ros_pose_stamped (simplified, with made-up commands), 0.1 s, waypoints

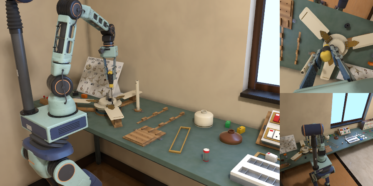R 432 84 259, -2 -2 -100, -52 86 -1, 31. Base. Camera -651 -1167 689, 69 65 -31, 67 -74 -3
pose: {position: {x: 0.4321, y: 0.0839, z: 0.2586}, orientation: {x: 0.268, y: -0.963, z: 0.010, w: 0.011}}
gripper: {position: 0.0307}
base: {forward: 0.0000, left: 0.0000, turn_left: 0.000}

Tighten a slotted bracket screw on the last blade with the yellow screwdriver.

pose: {position: {x: 0.4324, y: 0.0837, z: 0.2603}, orientation: {x: 0.357, y: -0.934, z: 0.011, w: 0.010}}
gripper: {position: 0.0218}
